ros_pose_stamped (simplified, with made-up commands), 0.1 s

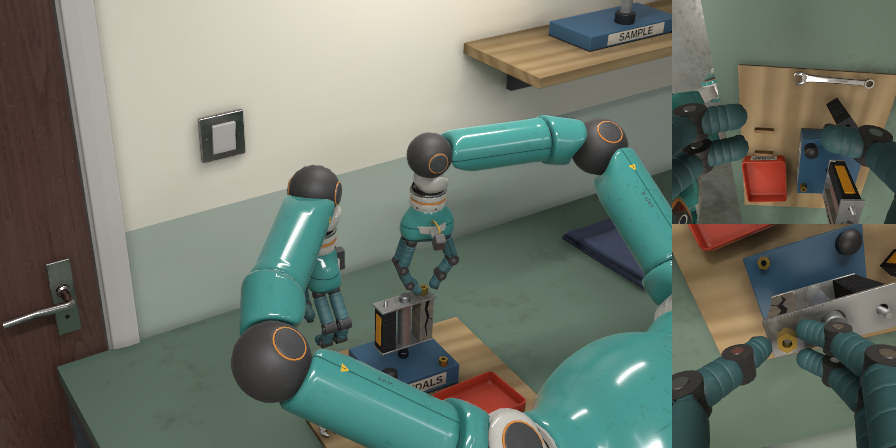R 473 -36 1063, -1 1 -100, 45 89 1, 16, tips 0 -17 146, 12 16 147, -12 16 147. L 431 232 1110, 0 0 -100, 97 -26 0, 45, tips 0 32 129, 12 -30 131, -12 -30 131. Base. Camera -500 986 1962, 67 -57 -49, -65 -76 -1
right_pose: {position: {x: 0.4729, y: -0.0361, z: 1.0634}, orientation: {x: -0.232, y: -0.973, z: -0.004, w: 0.005}}
right_gripper: {position: 0.0165}
right_thumb: {thumb_x: 0.0000, thumb_y: -0.0172, thumb_z: 0.1456}
right_index: {index_x: 0.0115, index_y: 0.0164, index_z: 0.1470}
right_middle: {middle_x: -0.0115, middle_y: 0.0164, middle_z: 0.1470}
left_pose: {position: {x: 0.4313, y: 0.2316, z: 1.1098}, orientation: {x: -0.792, y: -0.610, z: 0.001, w: 0.003}}
left_gripper: {position: 0.0449}
left_thumb: {thumb_x: 0.0000, thumb_y: 0.0317, thumb_z: 0.1293}
left_index: {index_x: 0.0115, index_y: -0.0303, index_z: 0.1307}
left_middle: {middle_x: -0.0115, middle_y: -0.0303, middle_z: 0.1306}
base: {forward: 0.0000, left: 0.0000, turn_left: 0.000}

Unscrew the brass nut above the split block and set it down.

right_pose: {position: {x: 0.4718, y: -0.0361, z: 1.0634}, orientation: {x: -0.460, y: -0.888, z: 0.000, w: 0.007}}
right_thumb: {thumb_x: 0.0000, thumb_y: -0.0171, thumb_z: 0.1455}
right_index: {index_x: 0.0115, index_y: 0.0162, index_z: 0.1470}
right_middle: {middle_x: -0.0115, middle_y: 0.0170, middle_z: 0.1469}
left_pose: {position: {x: 0.4312, y: 0.2316, z: 1.1101}, orientation: {x: -0.792, y: -0.610, z: 0.000, w: 0.002}}
left_gripper: {position: 0.0450}
left_thumb: {thumb_x: 0.0000, thumb_y: 0.0317, thumb_z: 0.1294}
left_index: {index_x: 0.0115, index_y: -0.0310, index_z: 0.1306}
left_middle: {middle_x: -0.0115, middle_y: -0.0310, middle_z: 0.1306}
base: {forward: -0.0001, left: -0.0001, turn_left: 0.000}
